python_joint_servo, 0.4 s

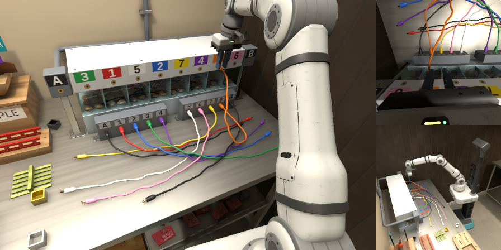R joints 11 38 64 2 73 -24, 716 -116 253, 8 2 -100, -23 97 0, 21. Torso joints 509. Base. Camera -1 259 615, 71 -25 -65, -28 -96 7
arm.servo_j([0.186, 0.671, 1.117, 0.035, 1.274, -0.424])
arm.gripper.move(0.021)
torso.move(0.509)
base.move(0.000, 0.000, 0.000)

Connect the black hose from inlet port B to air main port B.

arm.servo_j([0.101, 0.390, 1.559, 0.086, 1.075, -0.603])
